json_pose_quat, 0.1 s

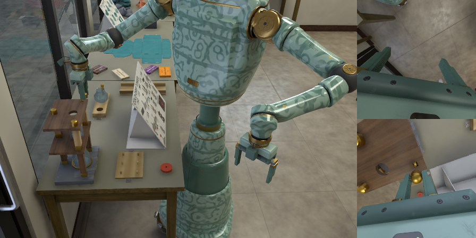R 469 -312 330, 0 0 -100, -82 -58 -1, 25. L 330 421 289, 0 0 -100, 0 100 0, 110. Base. Camera 1099 753 1051, -62 -53 -58, -67 74 3
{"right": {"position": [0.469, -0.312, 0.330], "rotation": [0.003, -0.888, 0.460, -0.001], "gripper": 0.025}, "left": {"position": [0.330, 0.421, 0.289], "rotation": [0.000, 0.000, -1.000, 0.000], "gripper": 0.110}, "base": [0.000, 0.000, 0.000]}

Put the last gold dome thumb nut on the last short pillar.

{"right": {"position": [0.470, -0.315, 0.329], "rotation": [0.003, -0.887, 0.461, -0.001], "gripper": 0.000}, "left": {"position": [0.330, 0.420, 0.290]}}
